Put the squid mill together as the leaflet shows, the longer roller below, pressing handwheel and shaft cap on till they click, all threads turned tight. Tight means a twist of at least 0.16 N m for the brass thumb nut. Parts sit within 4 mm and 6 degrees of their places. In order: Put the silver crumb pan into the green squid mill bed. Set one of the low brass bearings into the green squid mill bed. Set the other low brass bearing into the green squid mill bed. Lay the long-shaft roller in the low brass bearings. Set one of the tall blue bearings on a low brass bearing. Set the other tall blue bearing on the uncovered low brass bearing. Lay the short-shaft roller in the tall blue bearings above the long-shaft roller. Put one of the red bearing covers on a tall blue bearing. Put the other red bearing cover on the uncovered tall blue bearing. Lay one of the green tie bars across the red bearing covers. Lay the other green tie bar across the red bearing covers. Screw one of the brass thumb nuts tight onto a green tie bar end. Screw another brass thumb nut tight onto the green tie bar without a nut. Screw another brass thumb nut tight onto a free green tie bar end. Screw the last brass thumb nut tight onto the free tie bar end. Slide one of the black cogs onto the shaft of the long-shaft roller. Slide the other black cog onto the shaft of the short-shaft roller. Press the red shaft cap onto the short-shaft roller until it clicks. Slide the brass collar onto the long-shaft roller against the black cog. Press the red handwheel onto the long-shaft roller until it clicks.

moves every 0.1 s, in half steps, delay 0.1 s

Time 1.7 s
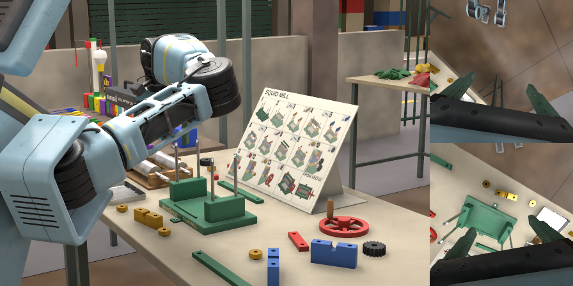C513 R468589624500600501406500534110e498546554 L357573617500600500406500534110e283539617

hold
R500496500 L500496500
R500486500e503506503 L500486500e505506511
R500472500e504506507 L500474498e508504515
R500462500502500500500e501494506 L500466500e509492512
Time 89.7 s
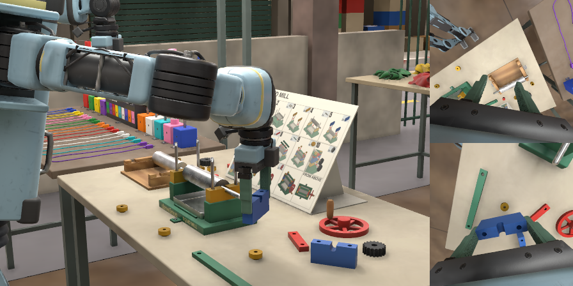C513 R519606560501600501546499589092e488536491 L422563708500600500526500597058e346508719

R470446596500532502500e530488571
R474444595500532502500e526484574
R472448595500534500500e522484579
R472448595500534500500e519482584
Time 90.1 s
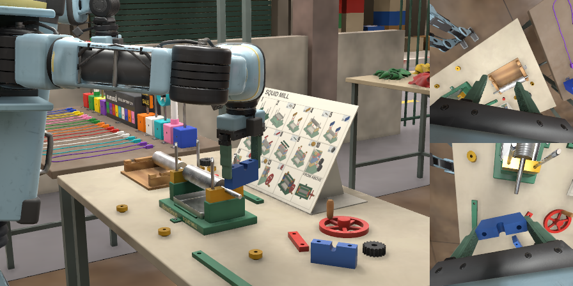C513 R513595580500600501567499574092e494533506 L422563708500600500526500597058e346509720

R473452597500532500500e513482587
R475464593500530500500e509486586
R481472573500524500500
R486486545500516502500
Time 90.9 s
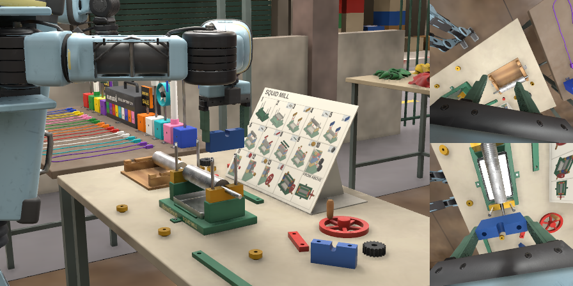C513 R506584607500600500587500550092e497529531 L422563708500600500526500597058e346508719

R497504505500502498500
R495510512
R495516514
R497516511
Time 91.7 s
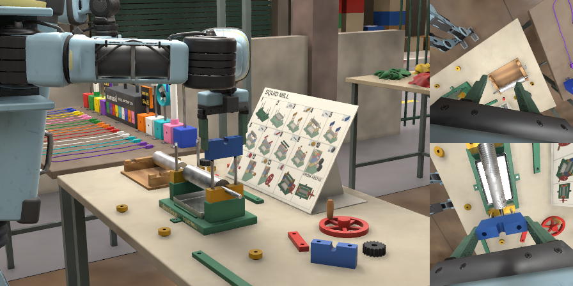C513 R505589611500600500587500549092e497532534 L422563708500600500526500597058e346508719

hold
R500502500
L500500500
R498496500
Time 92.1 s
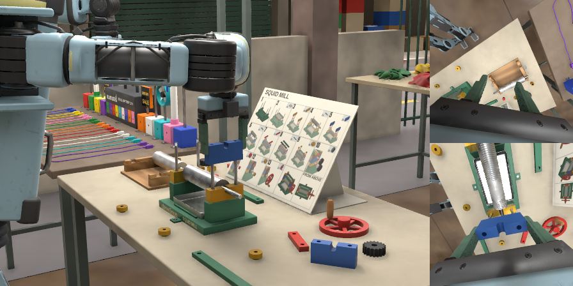C513 R505592610500600500587500549092e497533534 L422563708500600500526500597058e346508719

R498498500
R500512498
R501526498
R501544498
R502550500
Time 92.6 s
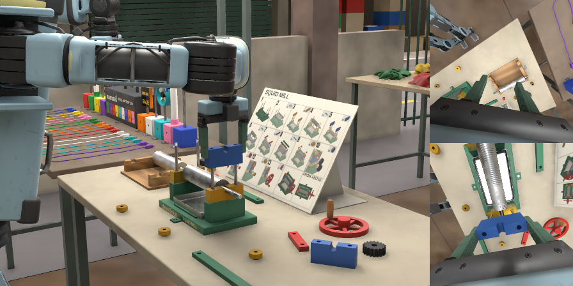C513 R505595610500600500587500549092e497535534 L422563708500600500526500597058e346508719

R500546498
R500532498
R500522498
R500514500
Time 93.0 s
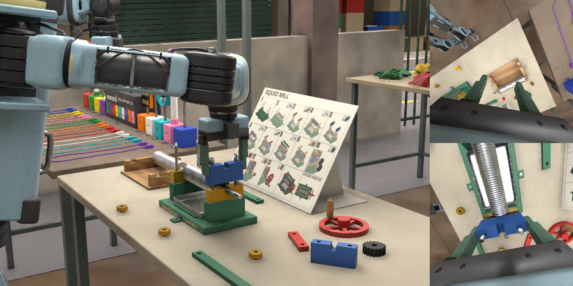C513 R505605610500600500587500549092e496540535 L422563708500600500526500597058e346508719

R500506500
hold
hold
R500500500
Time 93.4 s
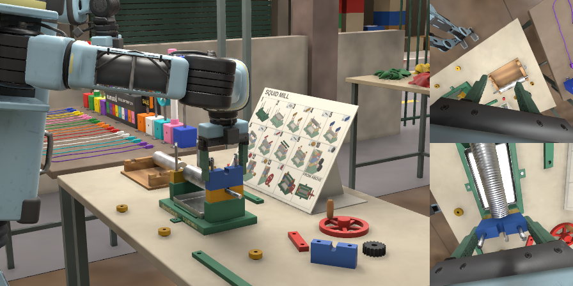C513 R505607610500600500587499549092e496541535 L422563708500600500526500597058e346508719

R500502500
R500496500
hold
hold
hold
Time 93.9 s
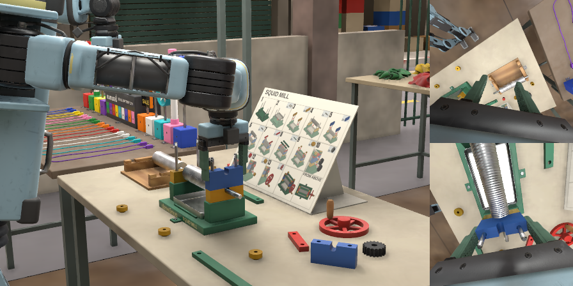C513 R505607610500600500587499549092e496541535 L422563708500600500526500597058e346508719

hold
hold
R500500500500500500514
hold
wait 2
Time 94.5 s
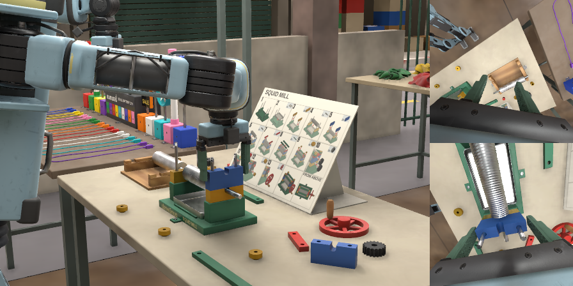C513 R505607610501600500587499549106e496541535 L422562708500600500526500597058e346508719

R500500498
R500486498
R502466500
R504440499500504500500
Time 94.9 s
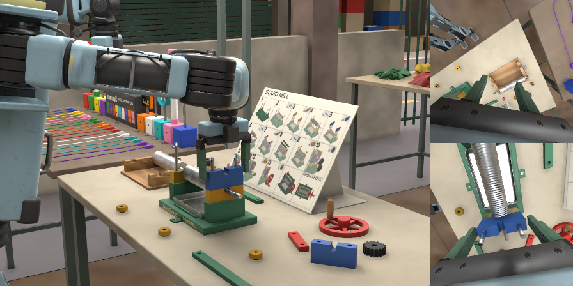C513 R505605610500600500587499549106e496541535 L422563708500600500526500597058e346508719

R507424494500508500500
R528432471500518500500
R555456445500528500504
R571486429500532500500
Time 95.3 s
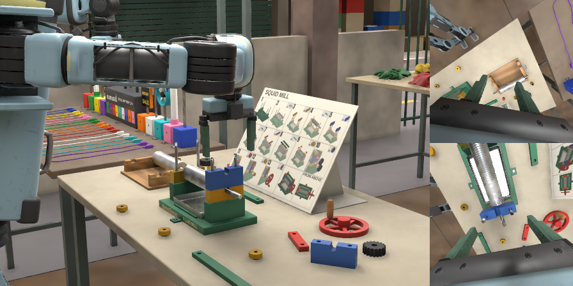C513 R509591606501600500592499540106e497534531 L422563709500600500526500597058e346508719

R574506424500532500500
R572524425498532500500
R571532427500532500500
R571540427500532500500
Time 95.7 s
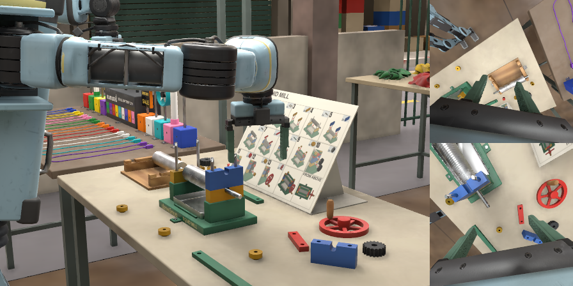C513 R525593589500600500599500517110e497534520 L422563708500600500526500597058e346508719

R571544427500532500500
R567546428500530500500
R567546428500530500500
R567546430500532500500
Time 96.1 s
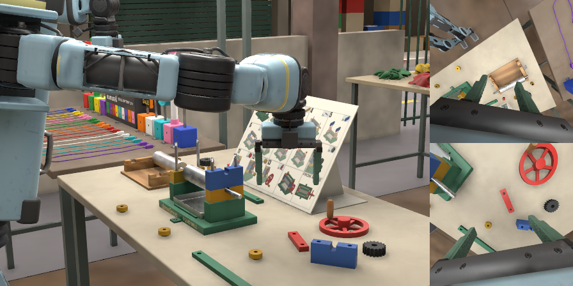C513 R540603573500600500600500493110e495538513 L422563708500600500526500597058e346508719

R567546430498532499500
R565546430498532499500
R562544433500530498500
R547534449500524498500
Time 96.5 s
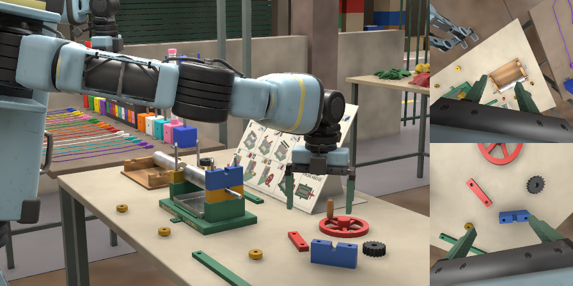C513 R555613558499600500595500469110e494542513 L422563708500600500526500597058e346508719

R529522468500516498500
R516510488
R505502497500502500500
hold
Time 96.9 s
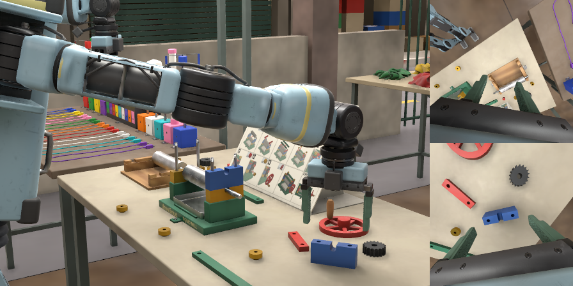C513 R560617552500600500592500460110e494545516 L422563708500600500526500597058e346508719

hold
R498516500
R498534500
R497550503
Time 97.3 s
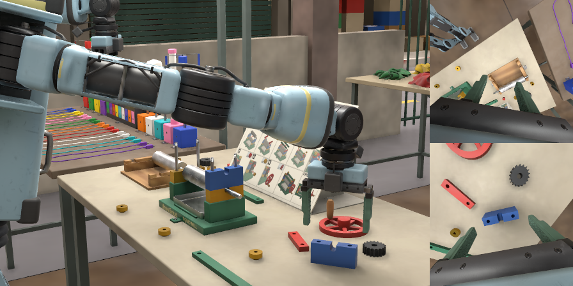C513 R560620552500600500591500460110e494546516 L422563708500600500526500597058e346508719

R497556503502498500500
R499552502
R500538500
R500520500500500498500
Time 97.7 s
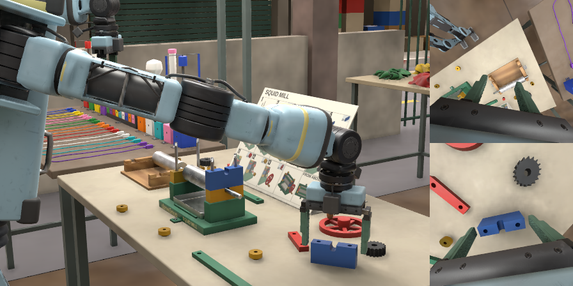C513 R560631552500600500592500460110e494551520 L422563708500600500526500597058e346508719

hold
R500500500
R500500500500500500460
R500500502500500500460
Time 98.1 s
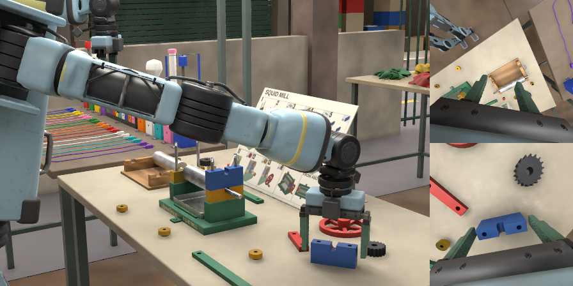C513 R560632552501600500592499460110e493552521 L422563708500600500526500597058e346508719

R500500502500500500460
R500500500500500500460
R500500500500500500490
R500500500500500500490
R500500500500500500490
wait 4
R500484500
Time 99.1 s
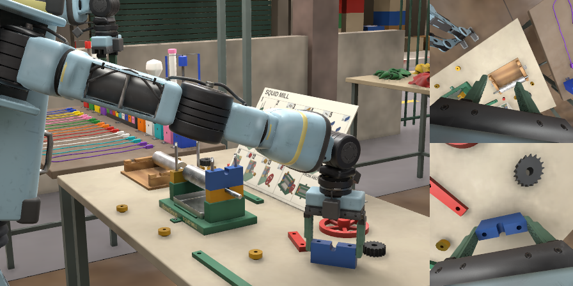C513 R560632552501600500592499460092e493553521 L422563708500600500526500597058e346508719

R499466502500498500500
R491436515502490500500
R477416530500484502500e506452466
R464412548500480502500e506452474
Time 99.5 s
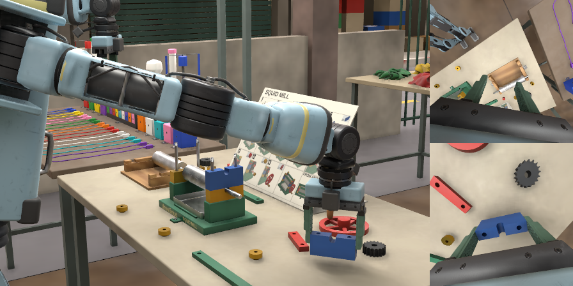C513 R559626553501600500593500463092e494549517 L422562708500600500526500597058e346508719

R457422560500480502500e504460484
R453430567502480501500
R449436570502480501500
R448440573500480500500
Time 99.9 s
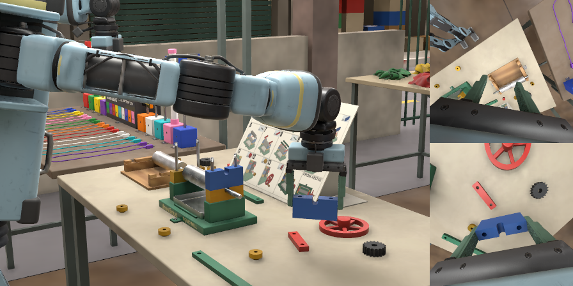C513 R550609565500600501597501478092e495540513 L422563708500600500526500597058e346508720

R446444575500480500500
R445446577500480500500
R443448578502480500500
R443454578502480500500
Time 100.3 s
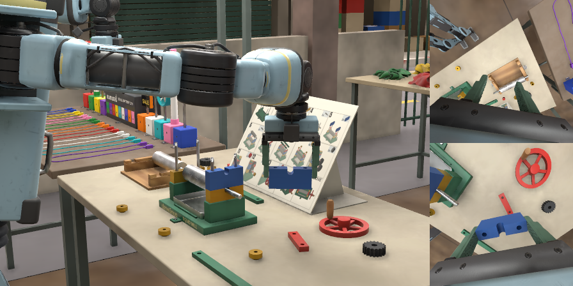C513 R539598581500600501600500493092e496536517 L422563708500600500526500597058e346508719

R443458578500480502500
R441460578500480502500
R439462579500480500500
R439466579500482498500e498480560
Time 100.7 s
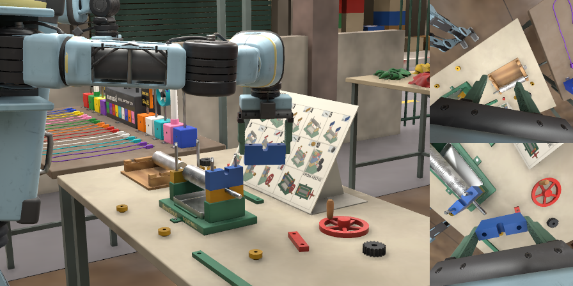C513 R526589598499600501600501508092e497533527 L422563708500600500526500597058e346508719

R437470579500482498500e497482563
R435474580500480500500e493486565
R433482578500480500500e490492568
R435482580500482500500e487490571
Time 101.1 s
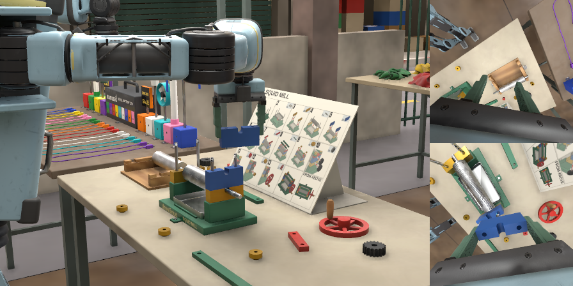C513 R512583616500600501598500522092e496530540 L422563708500600500526500597058e346508719

R433488578500482500500e481494575
R430498577500480498500e477498576
R431498579501480498500e473498575
R432506574500482500500e469502574
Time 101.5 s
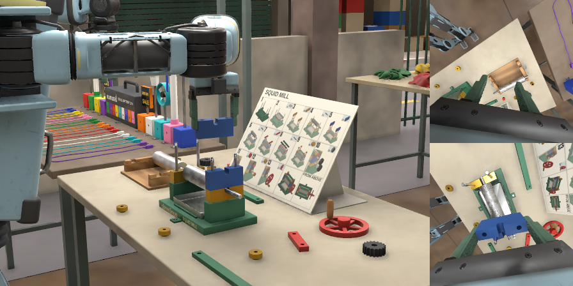C513 R498581633500600500593500536092e492528556 L422562708500600500526500597058e346508719

R436510567500484500500
R453508551500486498500
R470508530
R487502514500496500500
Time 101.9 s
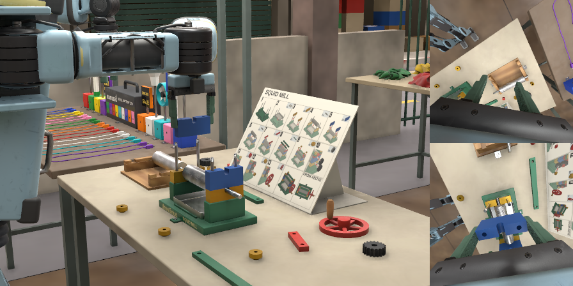C513 R485584648501600500588499547092e486529571 L422563709500600500526500597058e346508719

hold
R500496500
hold
R498496500
R495502505
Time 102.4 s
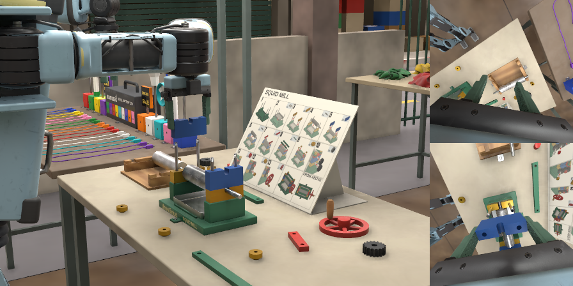C513 R483584649501600500587499549092e484530573 L422563708500600500526500597058e346508719

R492508510
R490514511502500501500
R492514510
R497516505
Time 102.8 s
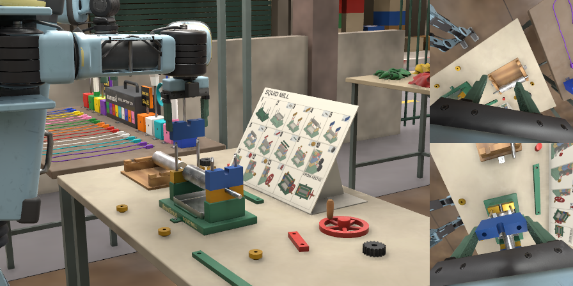C513 R482587651500600501587499549092e484531574 L422563708500600500526500597058e346508719

R500514502
R500516500
R500512498
R500504498
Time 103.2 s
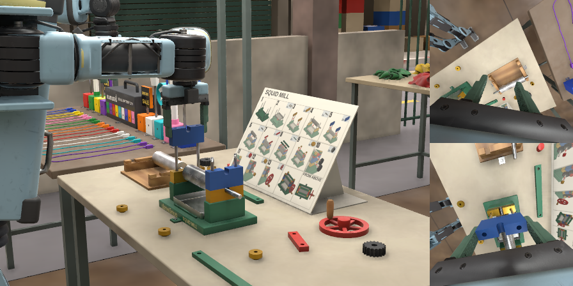C513 R481591652500600501587499549092e483533575 L422563708500600500526500597058e346508719

hold
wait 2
R500502498
R500500498
R500500500
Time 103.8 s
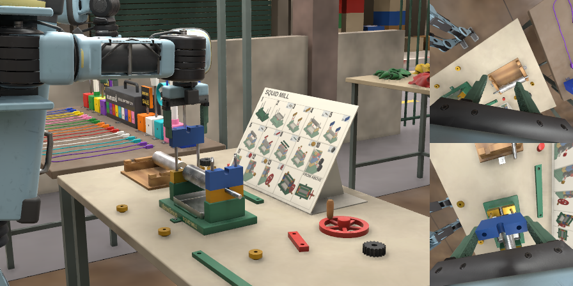C513 R481591652500600501587499549092e483533575 L422563708500600500526500597058e346508719

R502500501
R499494502
hold
R496494499
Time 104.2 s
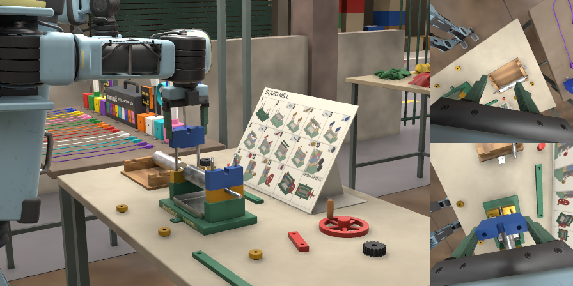C513 R482591652500600501587499549092e483534575 L422563708500600500526500597058e346508719

R497496497
R501496496
R503496497
R502496500
